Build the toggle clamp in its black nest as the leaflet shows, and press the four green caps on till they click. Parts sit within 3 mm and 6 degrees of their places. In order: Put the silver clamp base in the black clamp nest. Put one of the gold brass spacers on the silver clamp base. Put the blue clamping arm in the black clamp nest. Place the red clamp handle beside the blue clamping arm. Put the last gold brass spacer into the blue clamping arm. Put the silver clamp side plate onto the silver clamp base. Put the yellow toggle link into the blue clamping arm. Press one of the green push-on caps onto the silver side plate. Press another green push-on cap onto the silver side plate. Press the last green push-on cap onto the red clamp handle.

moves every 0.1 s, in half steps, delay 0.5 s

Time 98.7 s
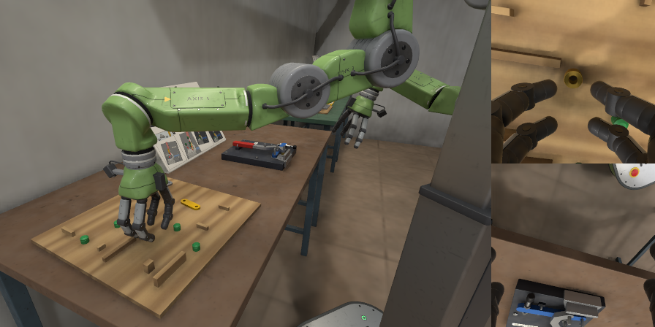C523 R590568483465594502498501400126t518426647i518574647m482574647r482426647e648527415 L447586366500600499536501593027t518522646i518478646m482478646r482522646e522515381

L502506500
hold
hold
hold
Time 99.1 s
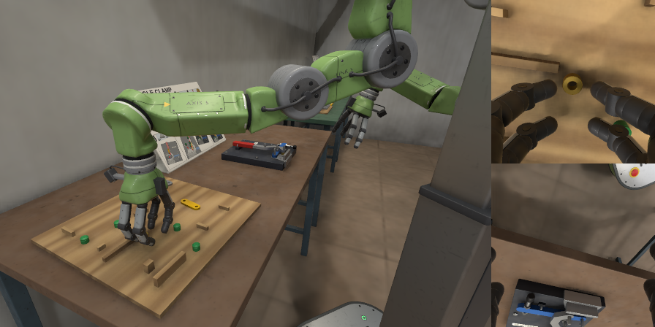C523 R590568483465594502498501400126t518426647i518574647m482574647r482426647e648527415 L447589367500600499536501593027t518522646i518478646m482478646r482522646e522516380

Lt500495500i500505500m500504500r500496500
L502500500
Lr500496500
Lt500495500i500505500m500504500r500496500
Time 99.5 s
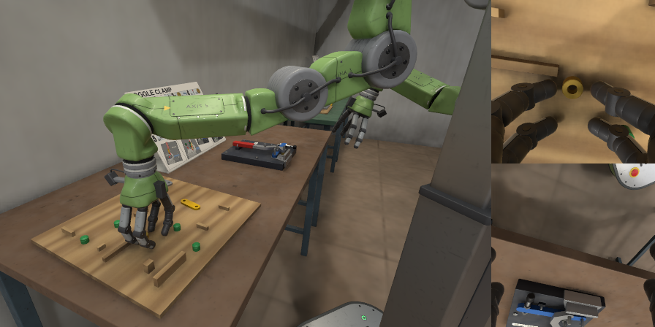C523 R590568483465594502498501400126t518426647i518574647m482574647r482426647e648527415 L446590367500600499536501593027t518522646i518478646m482478646r482522646e522516380

Li500505500m500504500r500496500
Lt500495500i500505500r500496500
Lt500501500i500499500m500504500r500496500
Li500500499m500504500r500496500
Lr500496500
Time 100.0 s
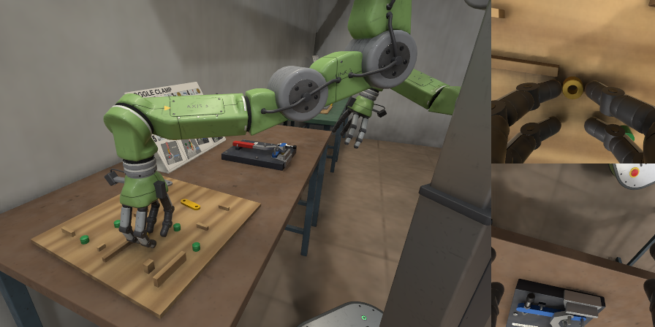C523 R590568483465594502498501400126t518426647i518574647m482574647r482426647e647527415 L446590367499600499536501593018t518517646i518483646m482482646r482518646e522516380

Lm500504500r500496500
Lm500504500r500496500
Li500500501m500504500r500496500
Lm500504500r500495500
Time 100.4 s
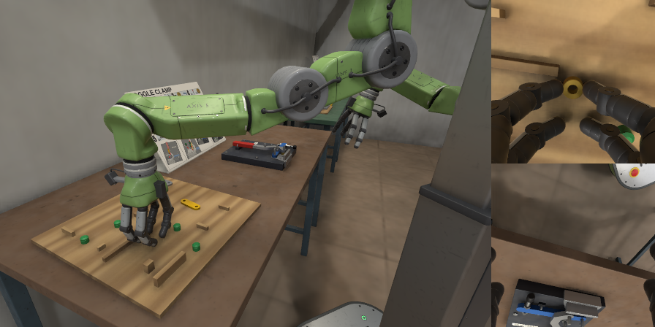C523 R590568483465594502498501400126t518426647i518574647m482574647r482426647e648527415 L446590367499600499536501593016t518516647i518484647m482486646r482514646e522516380

Lm500504500r500495500
L504498500t500498499i500502499m500501499r500499499
L504494498t500494498i500507497m500506497r500494497
L502490498t500490497i500513495m500511495r500489494
